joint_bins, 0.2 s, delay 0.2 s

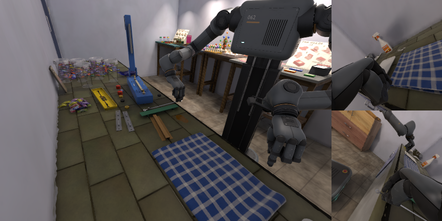R joints -13 50 -7 119 80 -69 -59, 398 -260 15, 2 7 -100, 25 96 7, 0, tips 17 39 124, 24 56 124, 6 52 125, -13 40 66. L joints 15 43 -43 105 -15 -71 84, 599 253 71, 30 15 -94, -85 -40 -34, 0, tips 24 -44 81, 24 -47 124, 6 -44 75, -13 -41 67. Torso joints 659. Base. Camera 1031 228 395, -64 -59 -50, -69 72 4

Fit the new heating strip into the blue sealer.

124 128 131 132 124 131 137 0 128 128 128 128 127 128 128 128 128 128 128 126 128 128 128 128 128 128 128 0 128 128 128 128 128 128 128 128 128 128 128 128 128 128 128 128
